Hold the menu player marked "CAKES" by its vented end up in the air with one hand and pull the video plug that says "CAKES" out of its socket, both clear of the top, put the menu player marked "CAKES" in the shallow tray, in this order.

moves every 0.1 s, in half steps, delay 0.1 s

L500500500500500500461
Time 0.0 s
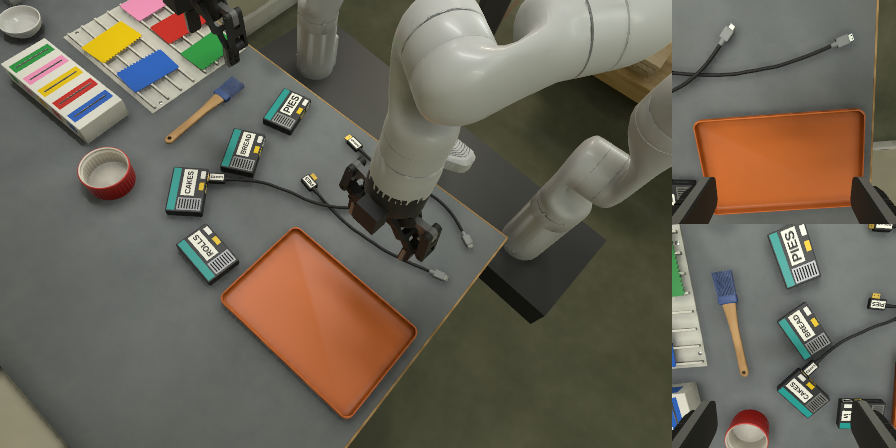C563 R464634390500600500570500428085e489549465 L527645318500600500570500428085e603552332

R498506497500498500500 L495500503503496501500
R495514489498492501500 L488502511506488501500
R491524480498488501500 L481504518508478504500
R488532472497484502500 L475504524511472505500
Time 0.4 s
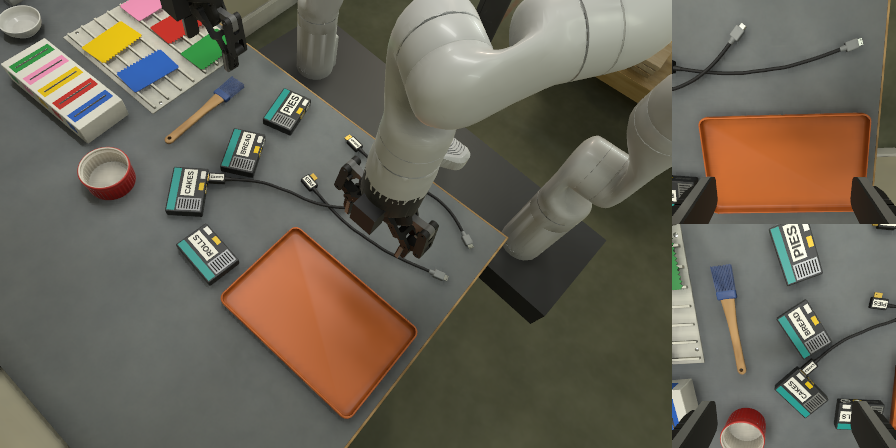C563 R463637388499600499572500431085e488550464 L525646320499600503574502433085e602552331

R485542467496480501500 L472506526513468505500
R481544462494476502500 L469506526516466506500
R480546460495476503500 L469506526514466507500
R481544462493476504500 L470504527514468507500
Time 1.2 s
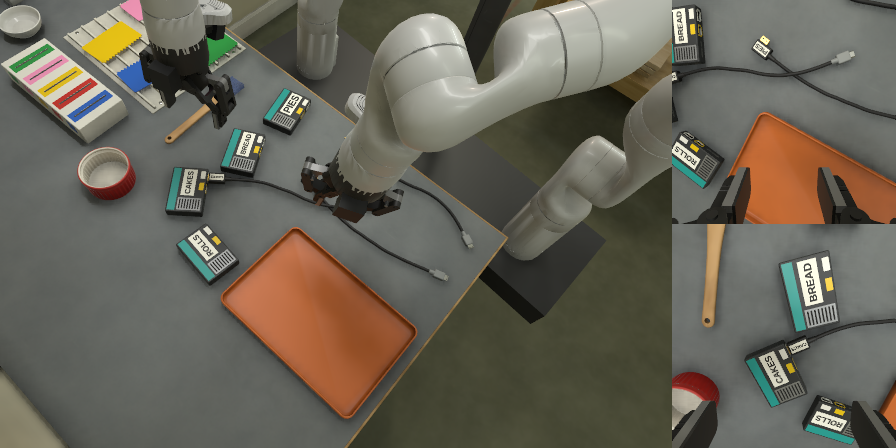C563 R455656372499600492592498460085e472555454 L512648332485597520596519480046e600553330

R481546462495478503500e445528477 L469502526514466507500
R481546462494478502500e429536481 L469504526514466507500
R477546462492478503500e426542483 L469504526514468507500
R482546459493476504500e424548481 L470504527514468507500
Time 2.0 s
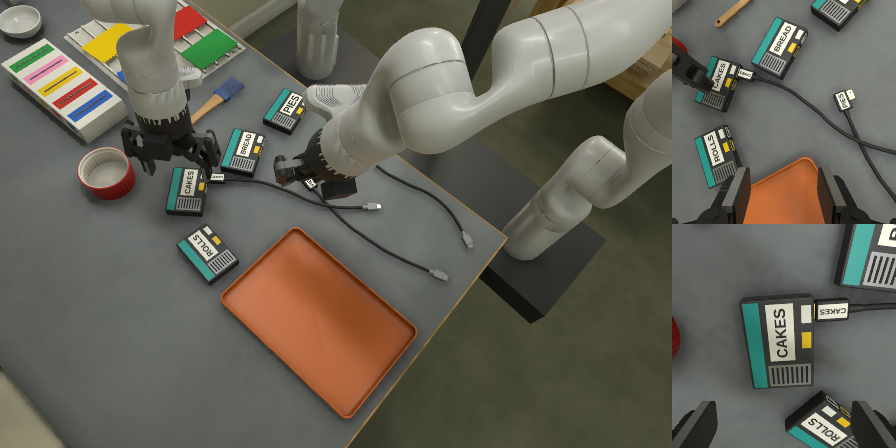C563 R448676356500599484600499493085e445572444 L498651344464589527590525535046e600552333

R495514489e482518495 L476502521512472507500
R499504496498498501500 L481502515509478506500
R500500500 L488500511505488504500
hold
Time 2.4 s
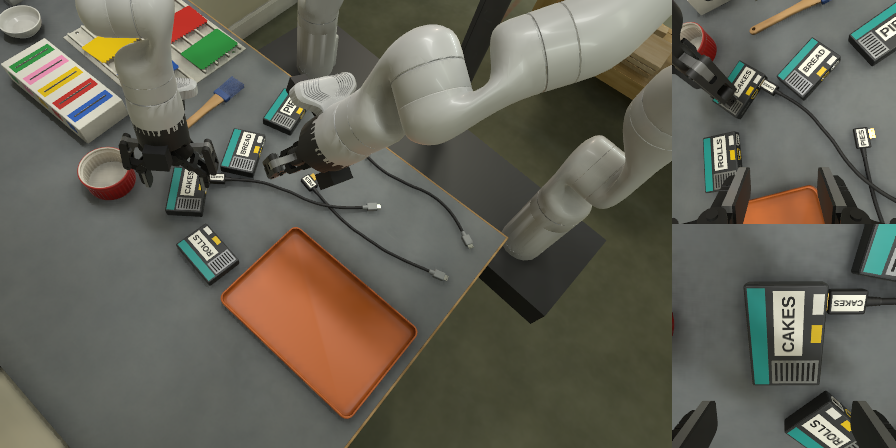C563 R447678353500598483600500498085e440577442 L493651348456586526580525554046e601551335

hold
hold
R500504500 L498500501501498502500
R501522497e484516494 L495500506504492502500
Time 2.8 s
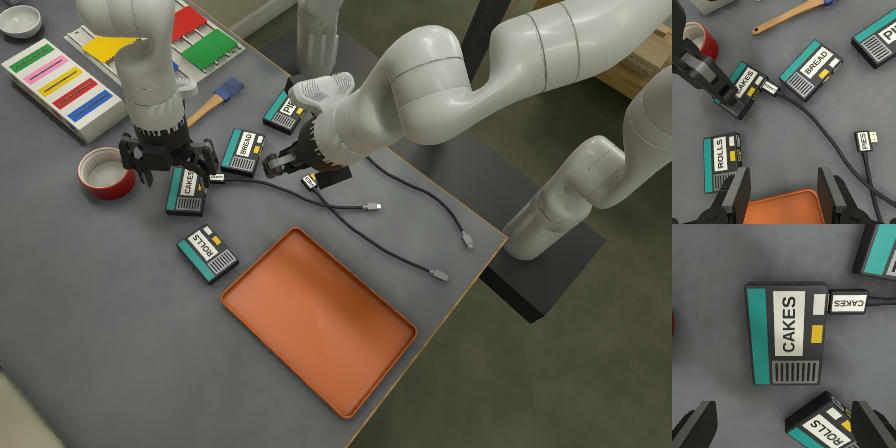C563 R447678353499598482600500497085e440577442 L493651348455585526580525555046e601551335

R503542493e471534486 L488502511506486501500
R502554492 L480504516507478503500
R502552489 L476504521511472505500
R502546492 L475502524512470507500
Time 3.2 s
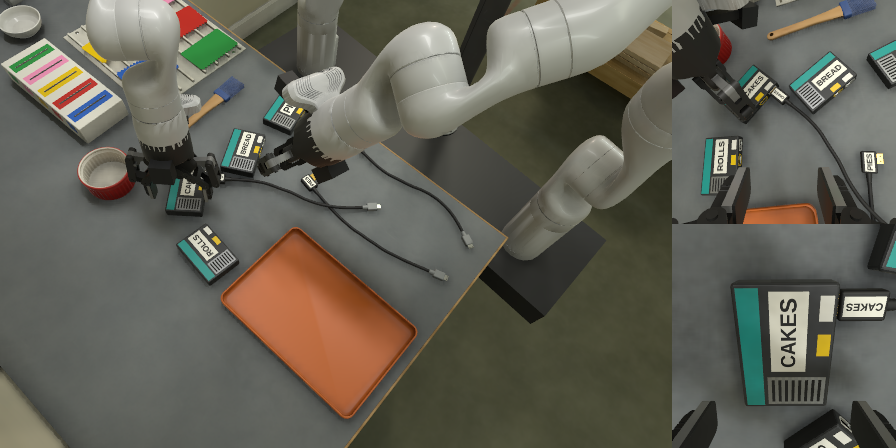C563 R447687352500598483600500497085e435582440 L490652351451584524571523566046e600551336

R500534493 L474502522512472507500
R501518497 L481502518511478505500
R499506498 L486502512507484503500
R500500500 L493502507504490502500
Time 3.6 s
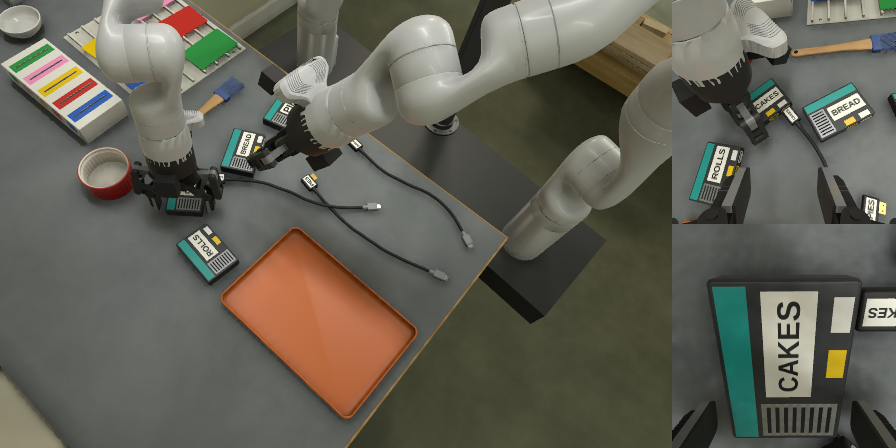C563 R447694351499598483600500497085e434585436 L485653355444580521557519580046e599551339

hold
hold
L500498500
R500500500500500500460
R500500500500500500460
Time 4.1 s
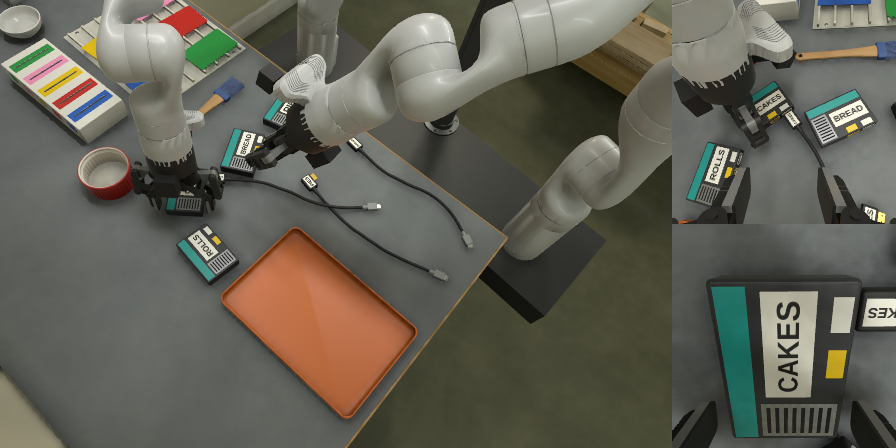C563 R447694351499598483600500497085e434585436 L484653356442579520554518582046e599551340

R500500500500500500460
hold
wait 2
R500500500500500500460
R498500501500500500460
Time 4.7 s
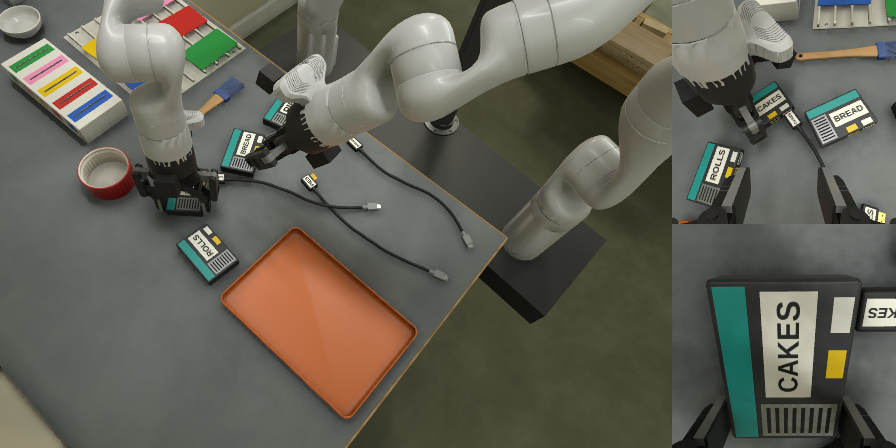C563 R447694351499598483600500497064e434585436 L484652356442579520554519582046e599551340

R498496501500500500490 L498500501
R500480500500500500490 L495500506501494502500
R501458497500500500490 L490502510504488502500
R501440497 L486502515508480502500
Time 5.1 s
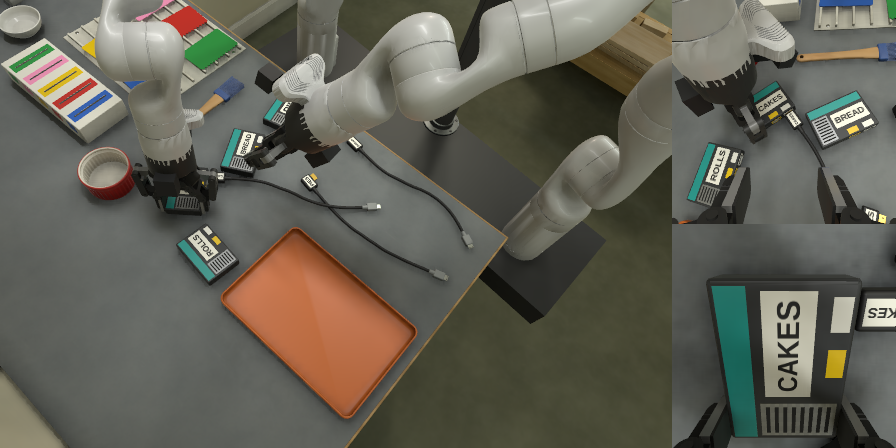C563 R447692351500598483600500497064e434585437 L483653356442579520553518583046e599551340

R500430500 L480502516511474505500
R500420500 L477504523511472505500
R500416500 L477504520511470505500e487500545
R500434500e504492509 L477504520511470505500e489500551
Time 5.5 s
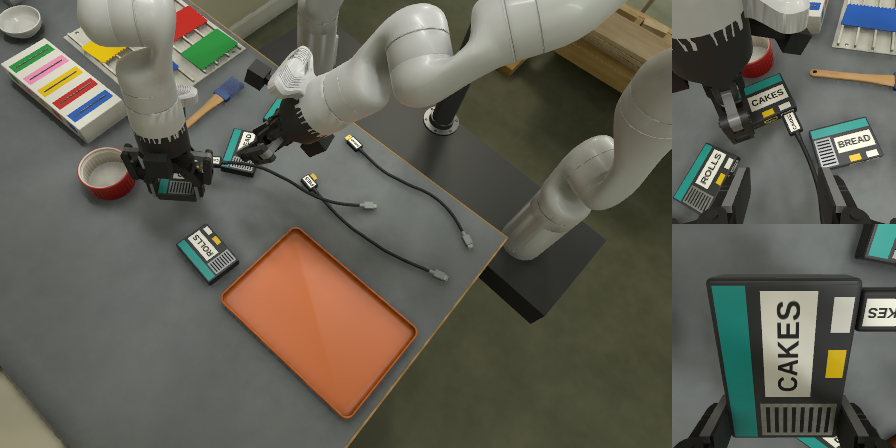C563 R447677351499598482600500497064e438579441 L479653360437576515537513592046e597551344

R500454500e489508505 L479502519512472507500e489500551
R500478500e490510500 L479502519511474505500e489502556
R500492500 L480502516509474503500
L481500515508478504500
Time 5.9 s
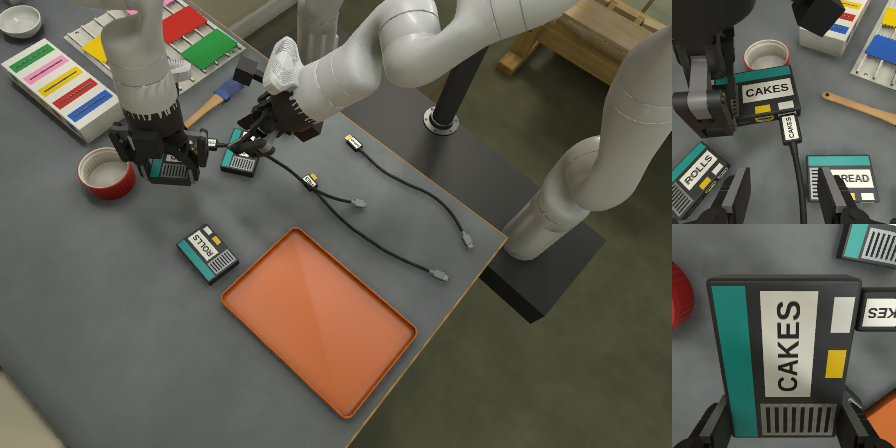C563 R447666351499598482600500497064e438579442 L474654364432573507516505599046e594551355

L486502512505482504500
L491502508504488502500
hold
hold
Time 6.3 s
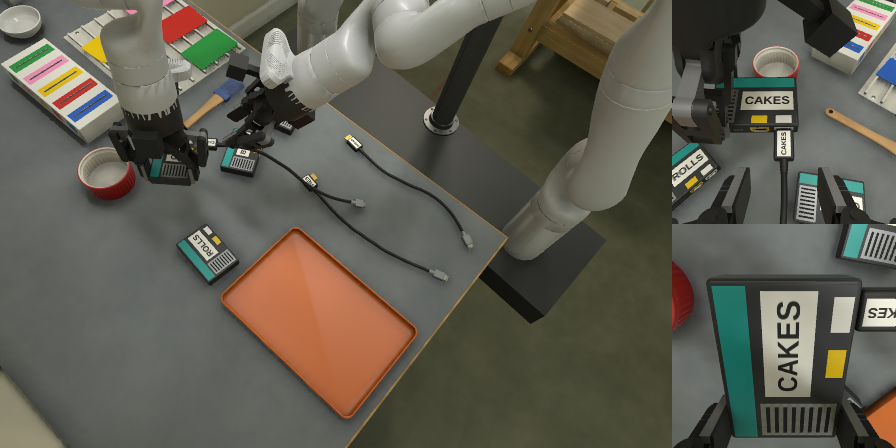C563 R447666351499598482600500497064e437579442 L471654367430571502502500600046e592552364

hold
L486516500
L471532500
L465540502
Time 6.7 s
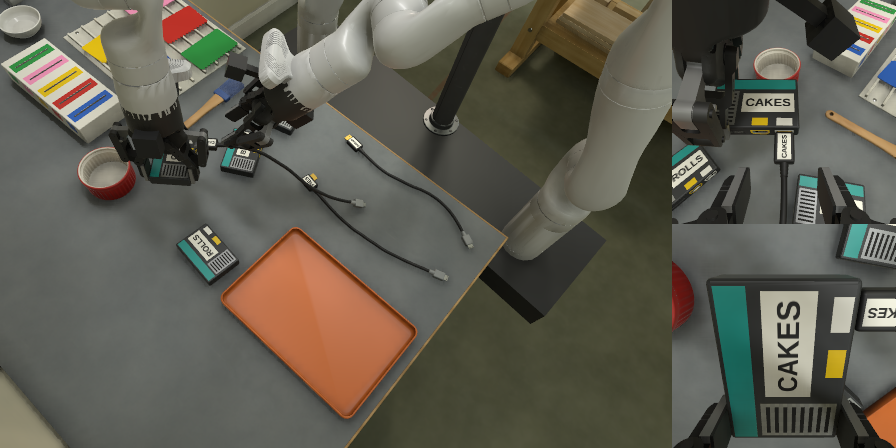C563 R447666351499598482600500497064e437579442 L470655367429571501502500600046e590553364

L467532501
L471528500
L480522499
L488512501499502503500
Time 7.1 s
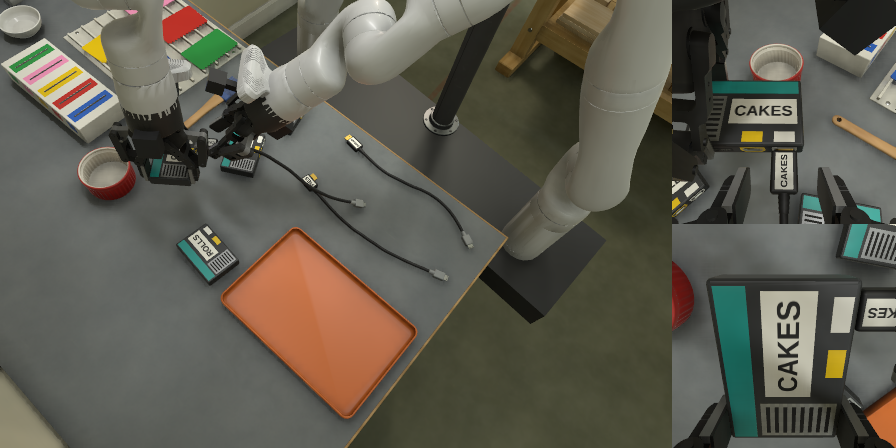C563 R447666351499598482600500497064e438579442 L463663367430571501502500600046e580556365

hold
L500500500500500500500
L501498502
hold
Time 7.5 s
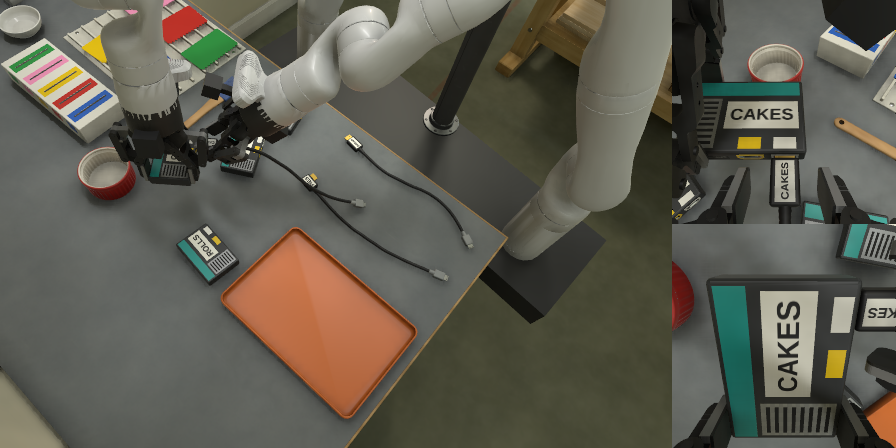C563 R447666351499598482600500497064e437579442 L461665367429571501502500600046e578557364

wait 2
L500500500500500500460
L500500500500500500460
L500500500500500500460
hold
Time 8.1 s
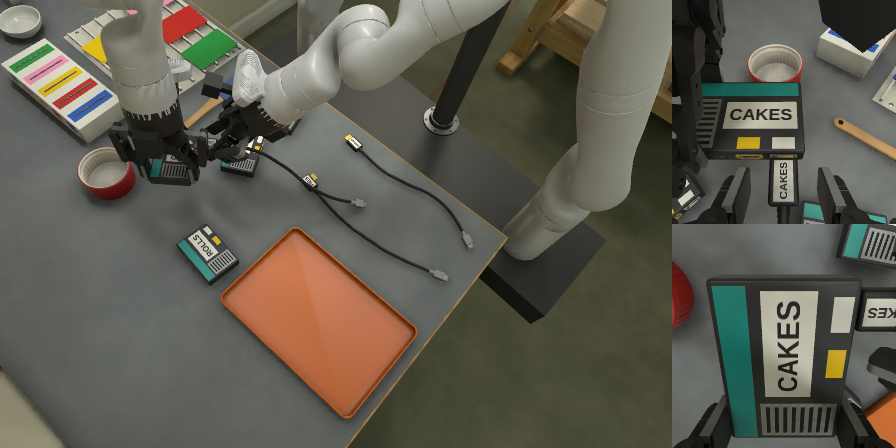C563 R447666351499598482600500497064e437579442 L461664367429571502502500600040e578557364

L500500500500500500460
hold
hold
hold
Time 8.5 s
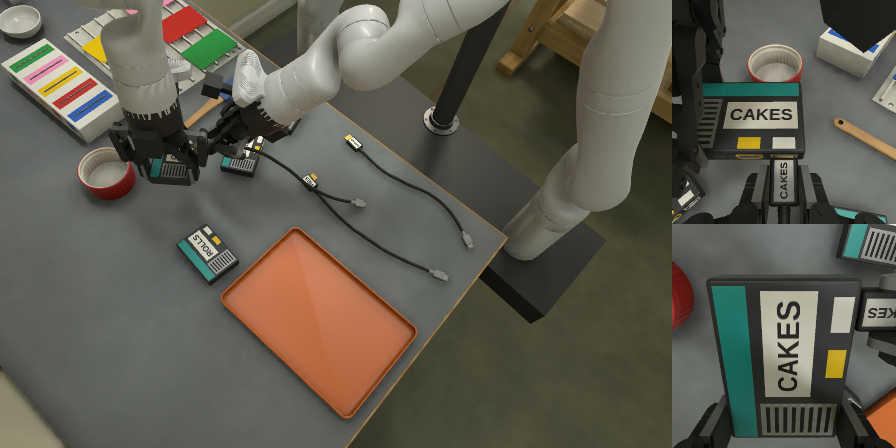C563 R447666351499598482600500497064e437579442 L461664367429570502502500600019e578557364

R497498499 L503500501
R493498500 L507500500
R486500500 L512502499
R477502501 L517502500
R471502503501498502500 L521506503501500502500
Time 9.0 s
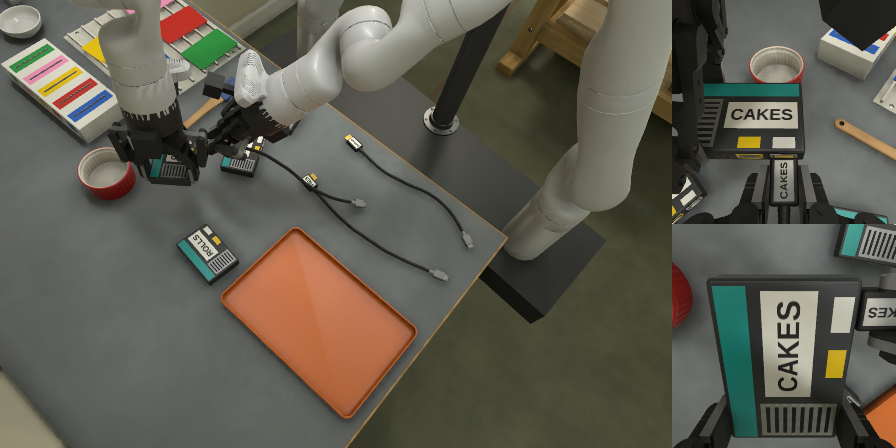C563 R447666350500598483600499497064e437579442 L462664367428570501502501600019e579557364

R469500504 L522508504501502512500
R484500501 L513504501500500517500
L503496498501500502500
L500496500502500484500
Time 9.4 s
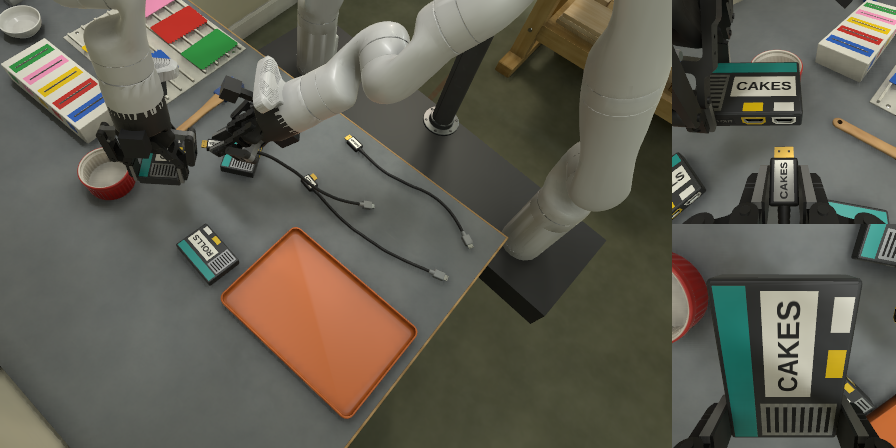C563 R443666351500599483600500498064e436580443 L465665367424564502502500600019e580556362

L497494499499500477500
L498494501498500475500
L498496501499500484500
L500502500501500504500
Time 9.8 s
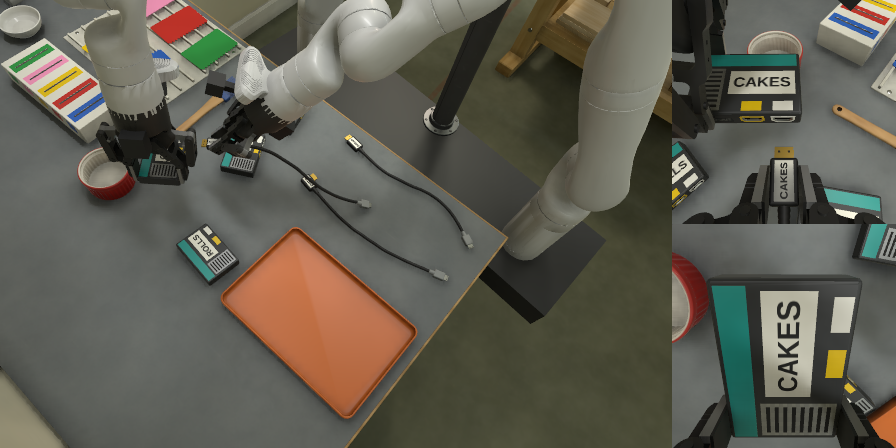C563 R443666351500599483600500498064e436580442 L465664367435576501503500600019e580557366

L502504499500500517500
hold
L500500500501500504500
hold
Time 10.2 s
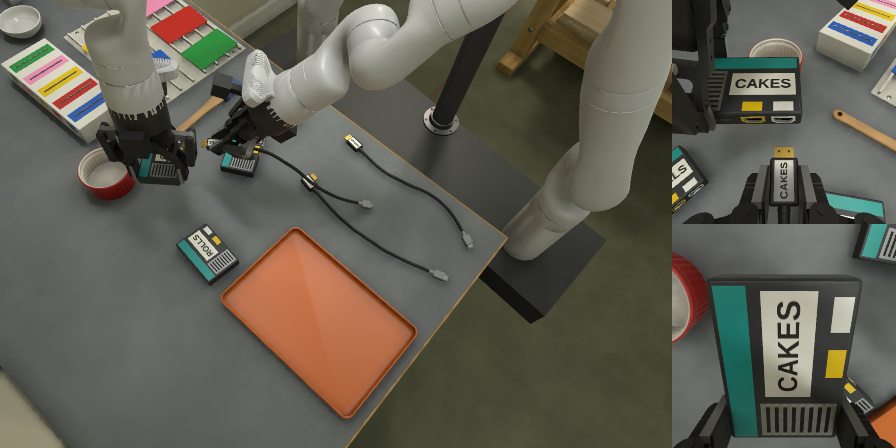C563 R443666351500599483600500498064e436580442 L465664367429571501502501600019e581556364

R500498500
hold
hold
hold
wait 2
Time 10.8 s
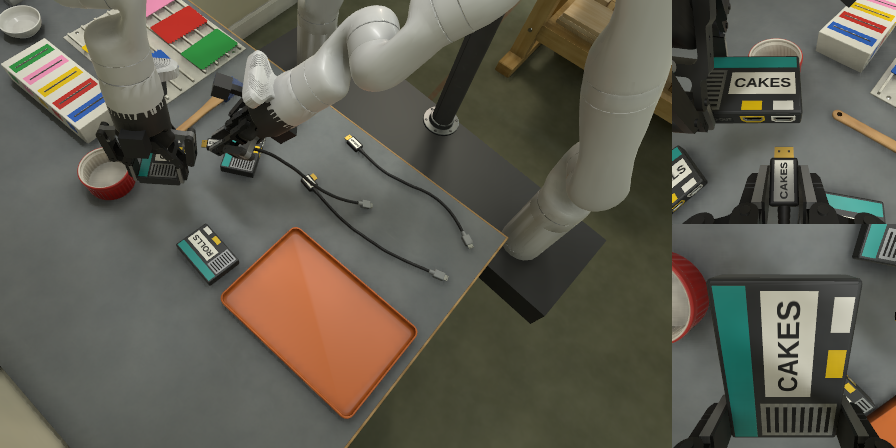C563 R443666351500599483600500498064e436580442 L465665367429571502502500600019e581556364

hold
L503516493501500497500
L504534485499500496500
L505558475500500493500
L504566473502500492500
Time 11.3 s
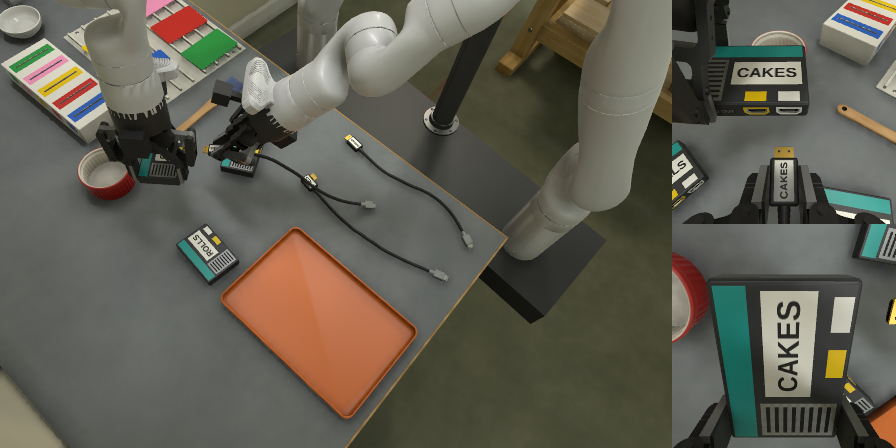C563 R443666351500599483600500498064e436580442 L465670365431572501502501600019e576558361

L504572473500500490500
L504566481500500493500
L502556489
L503546493
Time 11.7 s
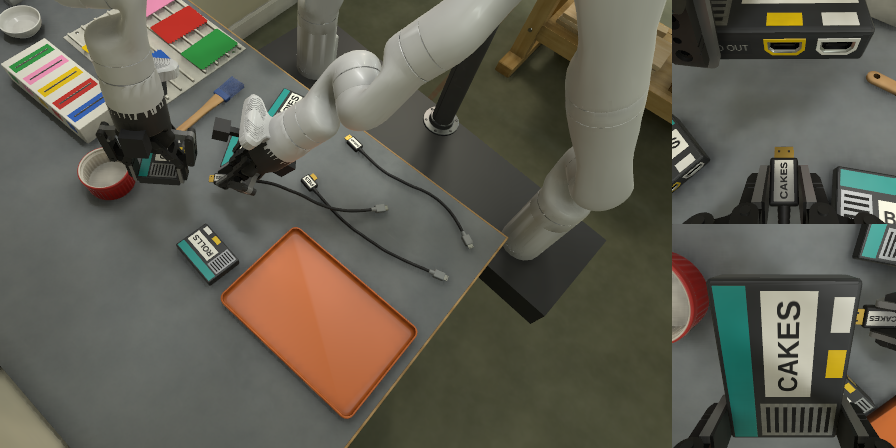C563 R443666351500599483600500498064e436580442 L466685360436577501502500600019e566563356

L502534499
L500526500
L498512501
hold
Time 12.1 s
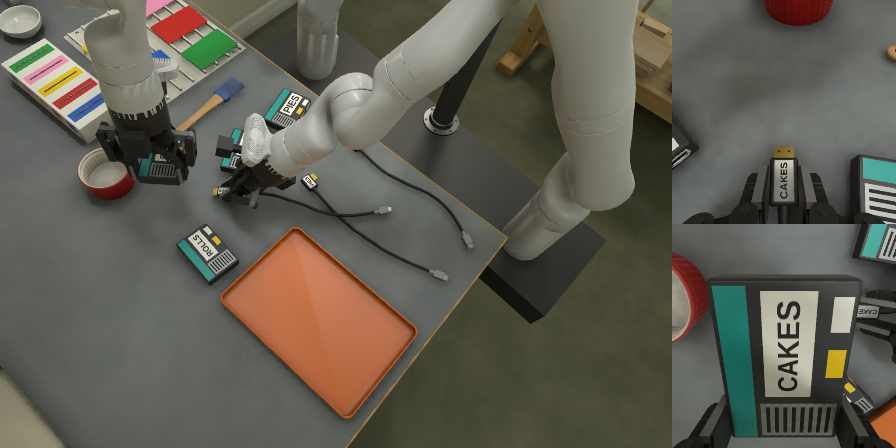C563 R443666351500599483600500498064e436580442 L466692359436576501502500600019e562566354

hold
hold
L500500500500500500520
hold
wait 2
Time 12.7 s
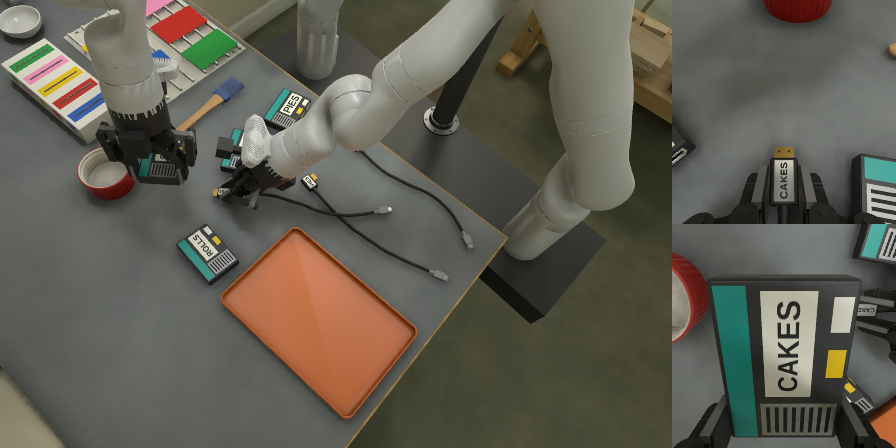C563 R443666351500599483600500498064e436580442 L466692359436576501502500600022e562566354

hold
hold
hold
L507486500
L519466499
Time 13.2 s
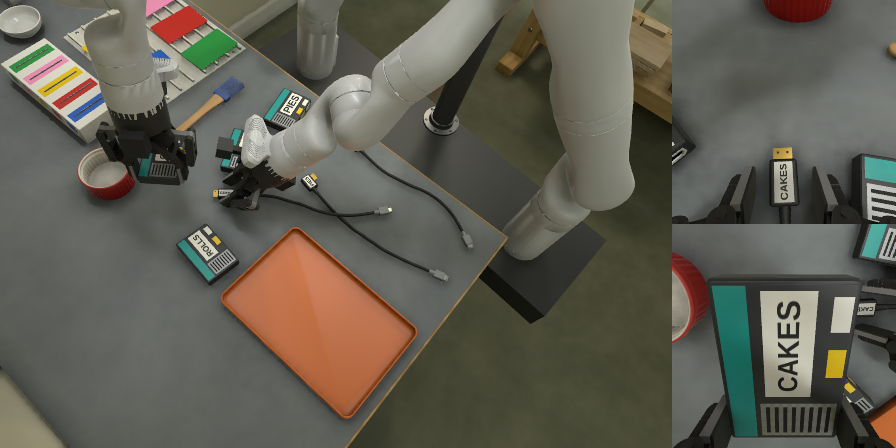C563 R443666351500599483600500498064e436580442 L466692359436577501502500600039e563565354

L532450493
L542448484501500497500
R510502490500502500500 L548450460499500496500
R528506476500506500500 L555460436501500494500
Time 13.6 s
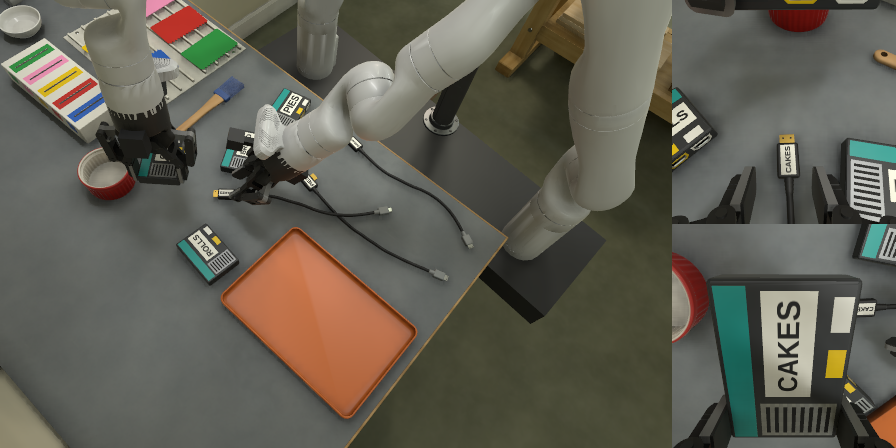C563 R443666351500599483600500497064e436580442 L474681357436577501502500600039e576558352

R550510459501508502500 L560474421500500493500
R562512448501512502500 L558476422500500493500
R569514441500514500500 L556478426501502494500
R569514438500514500500 L555478421501500494500
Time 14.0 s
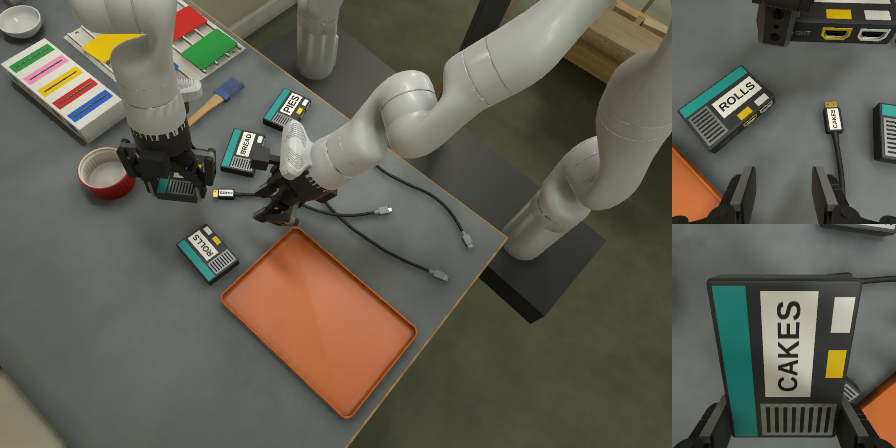C563 R452668343498599483600500491064e440580433 L485675343439579501502500600039e587554342

R571516437500514500500 L556478423500500493500
R574514438498514501500 L556476423500502493500
R575516437498514501500 L557478420501502494500
R578516433498514501500 L559476416501500494500e554494487
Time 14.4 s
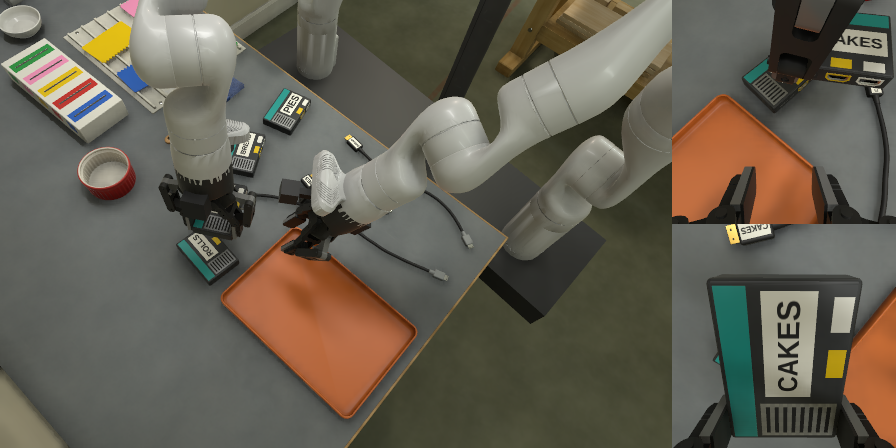C563 R468672329497599484598500480064e450583417 L498670326443582501502501600039e601552333

R576518434500514500500 L559476416502500492500
R576518434500514500500 L558474415502500492500
R573522436498514501500 L560474413500500493500
R560536450498510501500 L560476413501500494500
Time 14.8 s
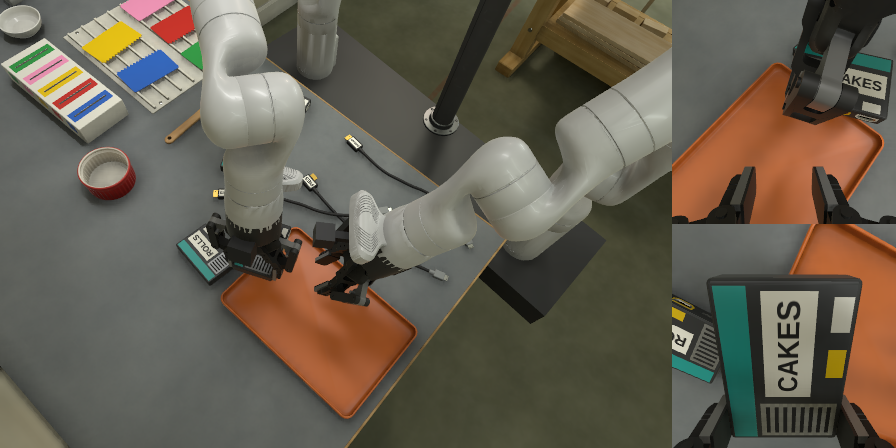C563 R485676314495599484595500469064e463589401 L511665308447585501502500600039e612550331

R542546462498506501500e527538458 L561476415501500494500
R523554477 L561476415500500493500
R514552488499502498500 L555478421500500493500
R507542496 L545484435501500494500
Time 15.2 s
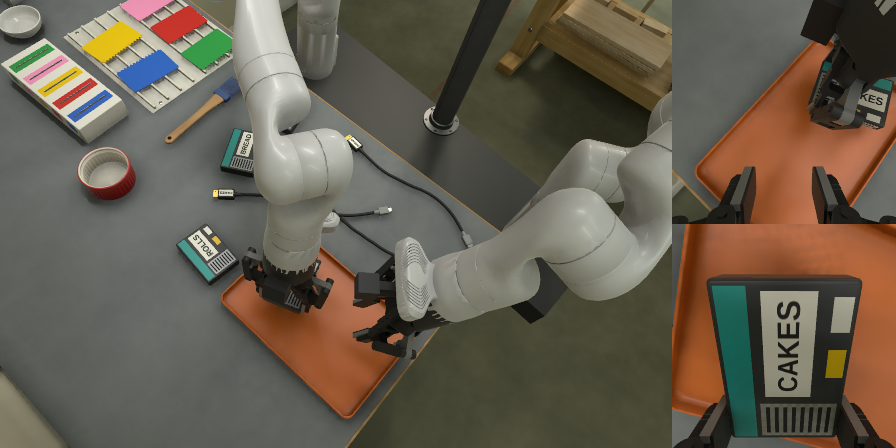C563 R495686305493599484593501464064e471597390 L524659290450587501502501600039e617550331

R502530499 L532490454
R500514500 L516494477501500497500
L504498492
hold
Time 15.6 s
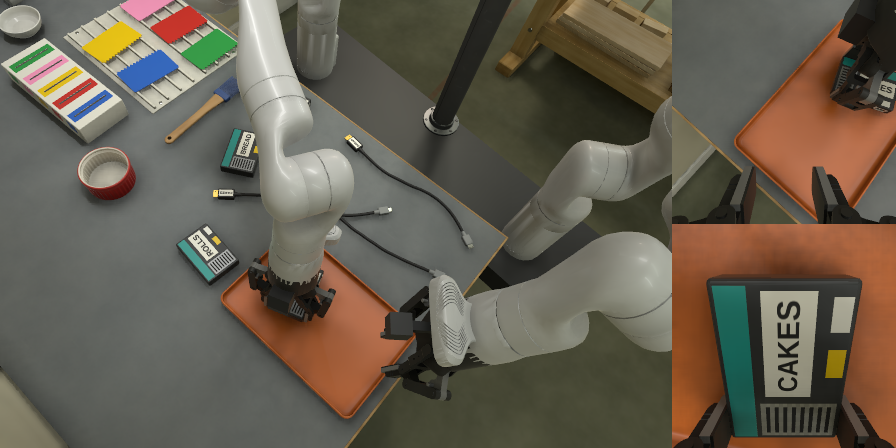C563 R496693305494598484593500463064e470600389 L531656280453588501502500600039e619551329

hold
R498500501500500500521
hold
hold
hold
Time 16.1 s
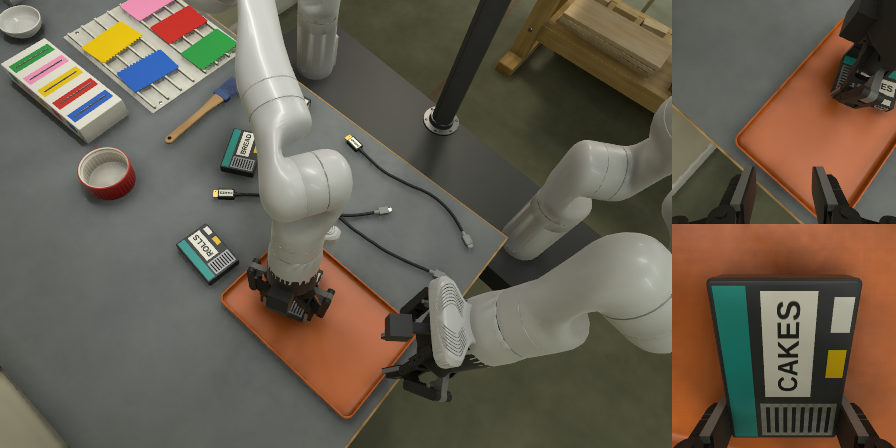C563 R496693305494598484593500463064e470600389 L532656280453588501502500600039e619551329

hold
hold
R501494502
R503474505
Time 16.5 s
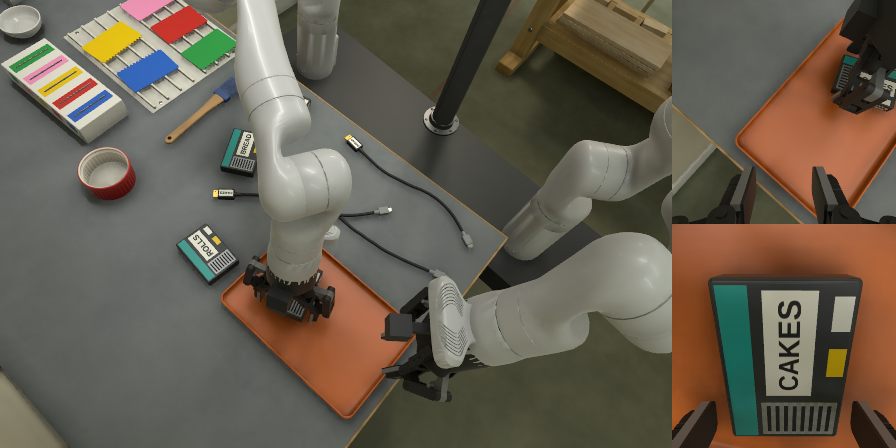C563 R495692305494598484593500463085e470599389 L532656280453588501502500600039e619551329

R505450511
R504432524
R502428542
R501424555
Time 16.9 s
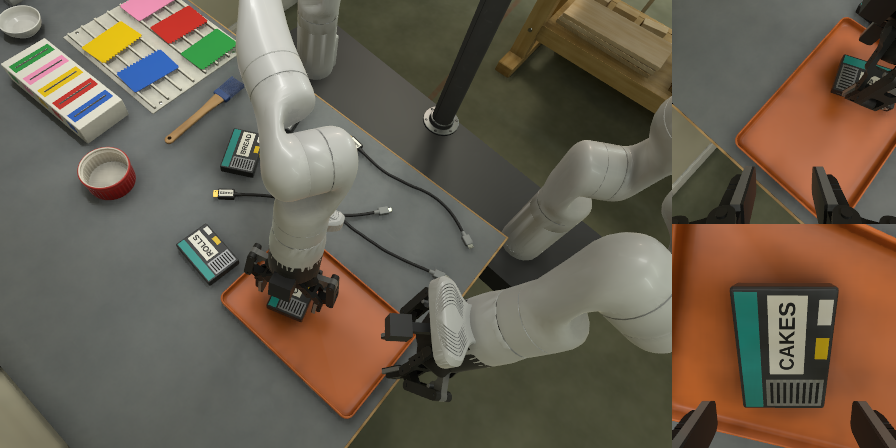C563 R496681309494598483593500463085e470591395 L532656280453588501502500600039e619551329

R504426563
R500440553
R500460539
R501482519
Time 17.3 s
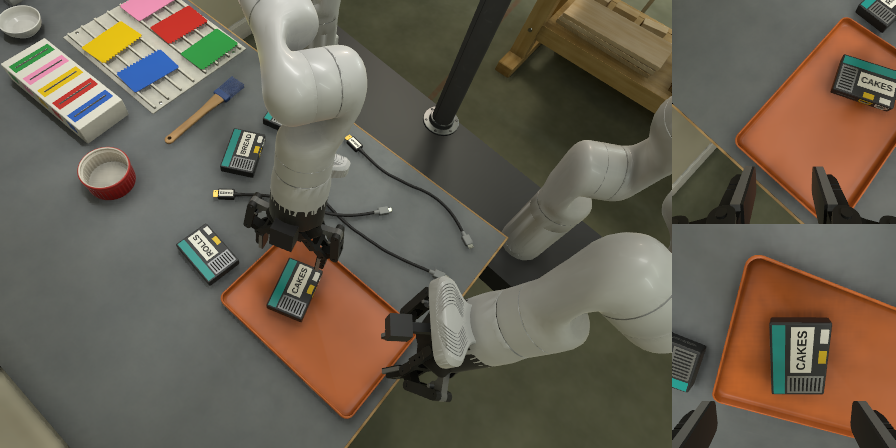C563 R497666321493598483593500463085e469580406 L532656279453588501502500600039e619551329

hold
hold
hold
hold
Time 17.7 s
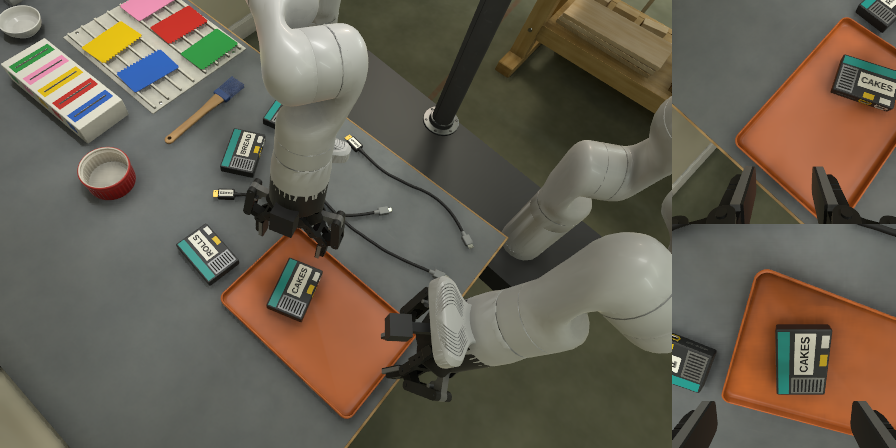C563 R497665322494598484593500463085e469579407 L532656280453588501502500600039e619551329

hold
hold
hold
hold
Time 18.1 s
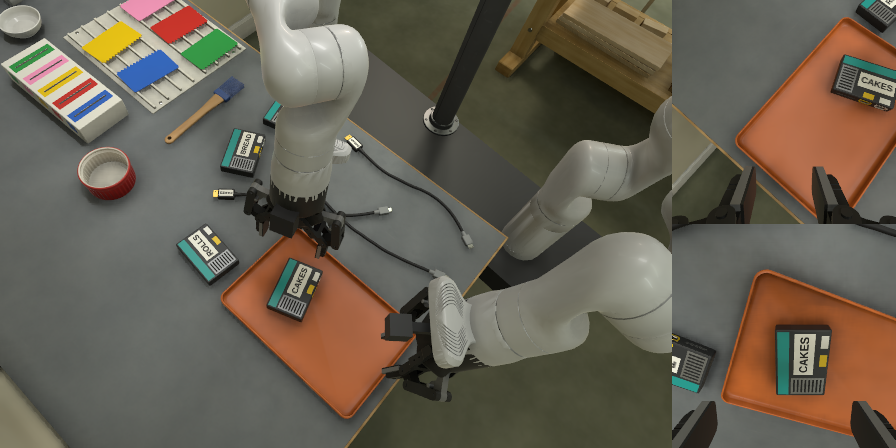C563 R497665322494598484593500463085e469580406 L532656280453588501502500600039e619551329

hold
hold
hold
hold
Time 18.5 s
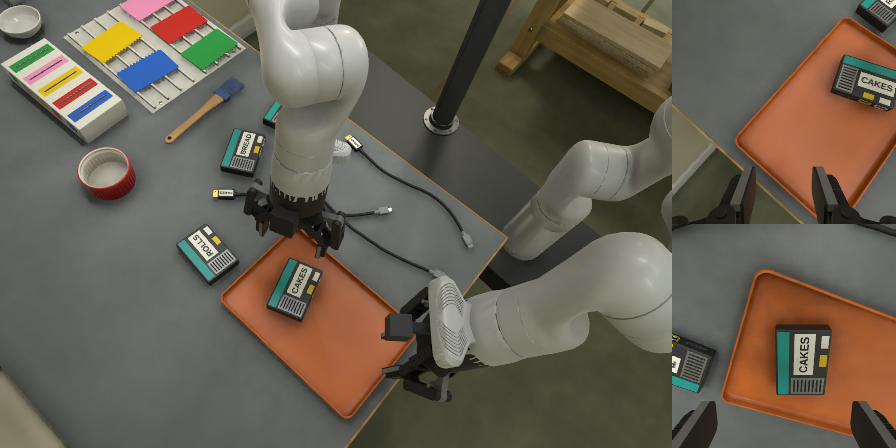C563 R497665322494598484593500463085e469580406 L532656280453588501502500600039e619551329

done
